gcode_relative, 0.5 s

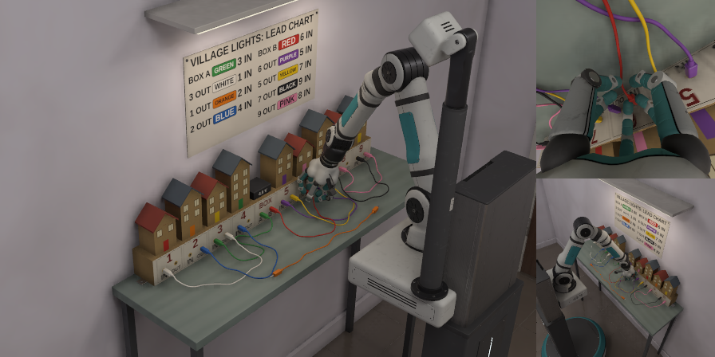R 559 -128 899, 37 1 -93, 93 1 37, 36, tips 0 -22 145, 21 -7 147, 10 26 148, -12 25 147, -21 -7 146. Base. Camera -800 1597 2229, 58 -64 -50, -74 -67 1

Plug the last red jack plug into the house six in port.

G91 G1 X-13.7 Y5.9 Z20.2 A0.0 B0.0 C0.0 S54.0
M100 (thumb) 0.0 -5.4 0.9
M100 (index) 5.1 -2.1 0.0
M100 (middle) 19.4 0.5 4.6
M100 (ring) -16.4 2.4 4.9
M100 (little) -5.1 -2.2 -0.1
